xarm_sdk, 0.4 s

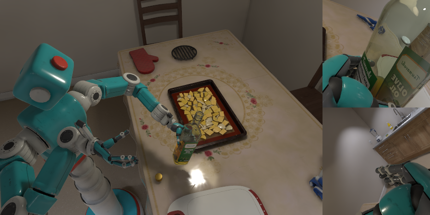R 382 -11 1223, 67 73 12, 74 -66 -11, 63, tips 10 -8 81, 14 69 82, 3 70 83, -8 70 80, -19 69 68. L 413 238 937, 62 -75 -24, -70 -66 26, 59, tips 8 0 83, 14 -70 81, 2 -67 83, -9 -67 80, -19 -68 68. Camera 636 -228 1681, -39 57 -72, 86 51 -7
right.set_servo_cartesian([381.8, -10.7, 1222.7, -41.2, -80.8, -90.8])
right.set_gripper_position(850)
right.move_thumb(9.8, -7.6, 81.3)
right.move_index(13.9, 69.4, 82.1)
right.move_middle(2.6, 69.8, 82.7)
right.move_ring(-8.3, 70.1, 80.3)
right.move_little(-18.6, 68.6, 67.6)
left.set_servo_cartesian([413.4, 238.3, 937.4, 132.0, -69.3, -0.4])
left.set_gripper_position(788)
left.move_thumb(8.2, 0.1, 82.6)
left.move_index(13.5, -70.2, 81.2)
left.move_middle(1.8, -67.0, 82.6)
left.move_ring(-9.0, -67.5, 79.9)
left.move_little(-18.8, -68.0, 67.8)

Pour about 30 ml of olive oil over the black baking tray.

right.set_servo_cartesian([381.7, -10.8, 1222.7, -40.9, -80.7, -91.1])
left.set_servo_cartesian([412.7, 278.0, 945.2, 117.3, -63.5, 28.9])
left.set_gripper_position(587)
left.move_thumb(15.6, -45.0, 72.6)
left.move_index(12.7, -39.9, 83.2)
left.move_middle(2.7, -54.1, 82.0)
left.move_ring(-8.1, -60.1, 80.4)
left.move_little(-18.8, -69.0, 67.8)
